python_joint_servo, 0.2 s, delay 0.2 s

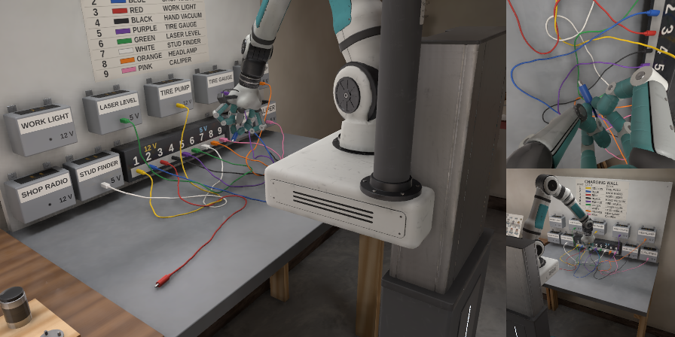R joints 22 17 121 23 30 16, 543 -142 169, 29 9 -95, 53 -84 9, 14, tips 0 28 99, 25 -8 108, 9 2 141, -8 -1 138, -25 -8 109. Torso joints 752. Base. Camera -283 769 526, 60 -71 -36, -78 -63 -5
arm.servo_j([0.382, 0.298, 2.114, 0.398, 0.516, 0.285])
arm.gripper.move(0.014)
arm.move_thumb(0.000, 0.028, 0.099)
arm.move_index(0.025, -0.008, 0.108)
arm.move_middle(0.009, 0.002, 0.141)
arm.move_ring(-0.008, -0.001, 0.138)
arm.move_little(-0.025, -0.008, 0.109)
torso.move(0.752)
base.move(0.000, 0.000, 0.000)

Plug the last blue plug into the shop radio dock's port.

arm.servo_j([0.296, 0.294, 2.117, 0.320, 0.513, 0.135])
arm.gripper.move(0.000)
arm.move_thumb(0.000, 0.028, 0.100)
arm.move_middle(-0.002, 0.000, 0.136)
arm.move_ring(0.002, -0.002, 0.133)
